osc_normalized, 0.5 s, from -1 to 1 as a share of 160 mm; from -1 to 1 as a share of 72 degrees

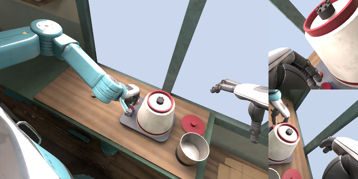R 525 -320 296, 0 0 -100, 55 84 0, 96, tips 14 -31 112, 22 128 108, 5 127 111. L 480 -9 98, 4 0 -100, -100 -4 -4, 6, tips 15 -36 124, 24 -58 125, 6 -57 125. Base. Camera 165 -236 657, 53 37 -76, 63 -78 7

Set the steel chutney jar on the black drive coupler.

[-0.044, -0.006, -0.192, 0.012, -0.012, -0.049, -1.00, 0.005, 0.068, 0.055, -0.003, -0.076, 0.068, -0.002, -0.077, 0.064, -0.082, 0.083, 0.159, 0.001, 0.008, -0.126, 0.86, 0.000, 0.000, 0.000, 0.000, 0.000, 0.000, 0.000, 0.000, 0.000, 0.000, 0.000, 0.000]
